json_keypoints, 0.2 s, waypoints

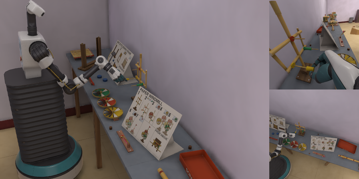R 583 -346 952, 71 -5 -71, -7 -100 0, 3, tips 15 34 124, 16 58 125, 7 45 66, -10 42 59, -21 41 53. Base. Camera -164 -2173 1917, 36 81 -47, 91 -41 1
{"arm": {"points": [498.3, -340.5, 1036.4, 583.7, -335.3, 951.5, 582.2, -357.7, 951.6], "thumb": [15.0, 33.9, 124.4], "index": [15.8, 58.4, 125.1], "middle": [6.8, 44.5, 66.0], "ring": [-9.9, 41.6, 58.7], "little": [-21.2, 40.7, 53.2]}, "base": [0.0, 0.0, 0.000]}

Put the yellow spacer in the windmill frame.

{"arm": {"points": [501.8, -340.5, 1036.5, 587.2, -336.5, 951.6, 585.8, -356.5, 951.7], "thumb": [15.1, 38.3, 123.2], "index": [16.7, 54.1, 124.4], "middle": [6.8, 44.6, 65.6], "ring": [-10.1, 41.5, 58.6], "little": [-20.7, 40.7, 53.4]}, "base": [0.0, -0.1, 0.000]}
